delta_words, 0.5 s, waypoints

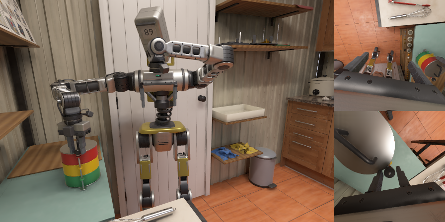R -370 322 695, 0 100 0, 99 0 -16, 36. L -34 139 706, 0 100 0, -100 0 -9, 110. Base. Camera 503, -1 23 97, 100 3 0

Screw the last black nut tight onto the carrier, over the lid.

R up 1 ccw 17 close 12 L right 0 B500500500
